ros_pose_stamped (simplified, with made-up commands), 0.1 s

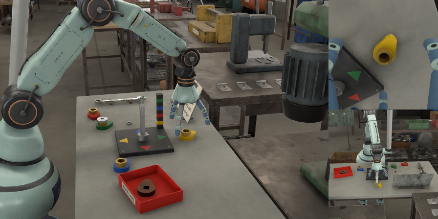R 503 82 63, 1 0 -100, 44 -90 0, 142, tips 0 -82 146, 71 41 147, -71 41 147. Base. Camera 186 -1155 640, 17 91 -38, 98 -19 0
pose: {position: {x: 0.5030, y: 0.0817, z: 0.0625}, orientation: {x: 0.975, y: 0.223, z: 0.004, w: 0.000}}
gripper: {position: 0.1421}
thumb: {thumb_x: 0.0000, thumb_y: -0.0822, thumb_z: 0.1462}
index: {index_x: 0.0706, index_y: 0.0406, index_z: 0.1469}
middle: {middle_x: -0.0707, middle_y: 0.0410, middle_z: 0.1468}
base: {forward: 0.0000, left: 0.0000, turn_left: 0.000}

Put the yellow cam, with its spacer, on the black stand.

pose: {position: {x: 0.5030, y: 0.0816, z: 0.0685}, orientation: {x: 0.974, y: 0.228, z: 0.005, w: 0.005}}
gripper: {position: 0.1337}
thumb: {thumb_x: 0.0000, thumb_y: -0.0692, thumb_z: 0.1472}
index: {index_x: 0.0606, index_y: 0.0346, index_z: 0.1470}
middle: {middle_x: -0.0607, middle_y: 0.0350, middle_z: 0.1468}
